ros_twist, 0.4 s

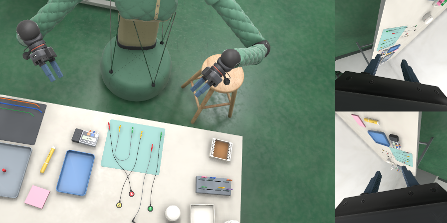R 626 -417 215, 73 48 -48, -66 33 -68, 57. L 684 179 193, 51 -70 -50, 74 6 67, 57. Camera 1340 -192 1465, -40 17 -90, 8 99 15

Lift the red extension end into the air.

right_twist: {linear: {x: 0.054, y: 0.072, z: -0.042}, angular: {x: -0.64, y: -0.12, z: 0.29}}
right_gripper: {position: 0.042}
left_twist: {linear: {x: 0.070, y: -0.062, z: -0.036}, angular: {x: 0.53, y: -0.29, z: -0.25}}
left_gripper: {position: 0.042}
